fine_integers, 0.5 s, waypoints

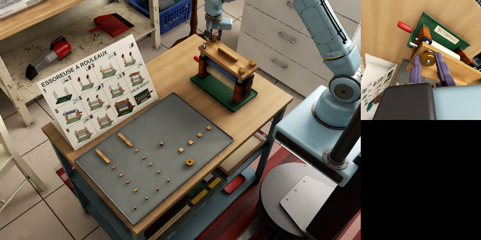R 618 115 208, 0 0 -100, -77 -64 0, 26. Base. Camera -170 1056 1168, 45 -43 -78, -69 -72 0
61797,11452,20768,-28478,13262,-47,2591,0,0,0

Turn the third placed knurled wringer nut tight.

61844,10052,20757,-16532,26717,-35,8,2,14,1
